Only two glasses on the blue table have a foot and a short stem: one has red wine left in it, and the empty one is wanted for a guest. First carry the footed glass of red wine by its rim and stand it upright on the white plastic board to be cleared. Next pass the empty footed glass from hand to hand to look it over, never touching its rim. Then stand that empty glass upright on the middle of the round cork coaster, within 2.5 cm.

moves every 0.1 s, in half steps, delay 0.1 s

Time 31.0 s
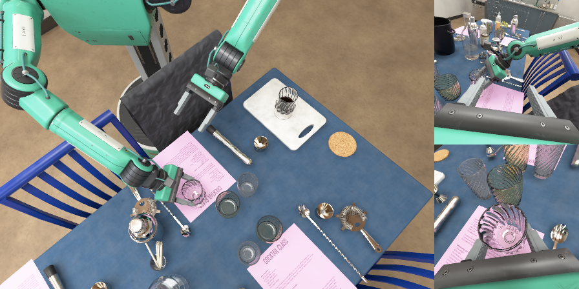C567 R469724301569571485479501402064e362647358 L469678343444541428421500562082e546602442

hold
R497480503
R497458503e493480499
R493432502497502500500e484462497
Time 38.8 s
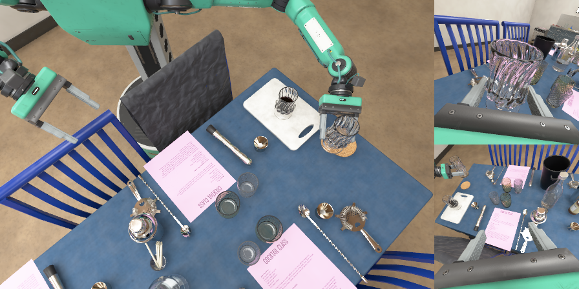C567 R418635322565571473462500408082e309575390 L581692334488528405401500512074e550679473

L564566544497494500500e482544501
L553578533500496500500e483548486
L544584522
L531576512500498500500
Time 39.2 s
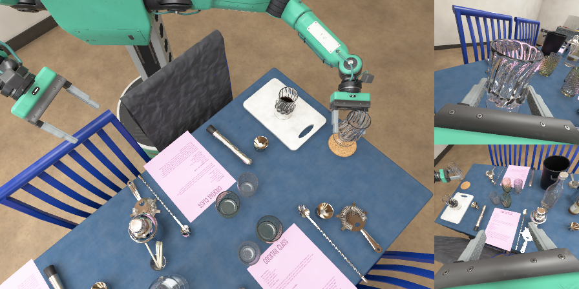C567 R418635322565571473462500408082e309575390 L596707344492527404400499508074e546688474

R497498503 L522558508
L512530504
L503508503
hold
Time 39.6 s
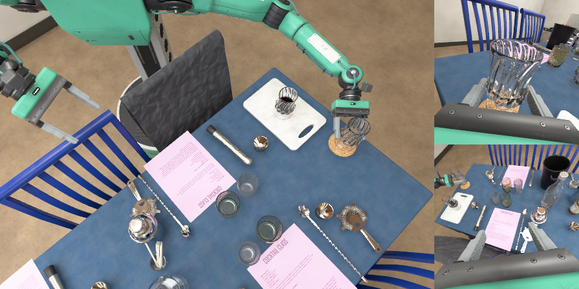C567 R418635322565571473462500408082e309575390 L602720346493527404400499507074e544696469

L497494503
hold
L497508503
L496526502
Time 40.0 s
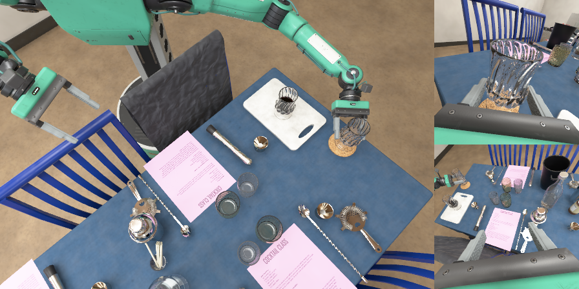C567 R418635322565571473462500408082e309575391 L602721346493528404400499507074e544695469

L497532500
L497528500
L497522503
L497518503
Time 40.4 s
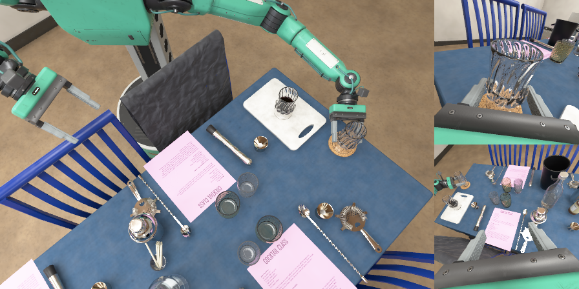C567 R418635322565571473462500408082e309575390 L602727346493528404400499507074e542699467

L497510503
L497508503
hold
hold
